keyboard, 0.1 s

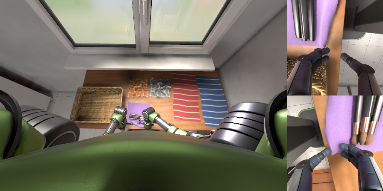R 34 1007 96, 0 100 0, 7 0 100, 26, tips 0 -22 146, 12 21 147, -12 21 147. L -166 970 94, 0 100 -1, -7 -1 -100, 28, tips 0 23 145, 12 -22 147, -12 -22 147. Base. Head 0 69. Camera 1027, 0 93 36, 100 0 0

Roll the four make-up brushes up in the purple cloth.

R> r2 z3 thumb 0 -4 0 index 0 4 0 middle 0 4 0
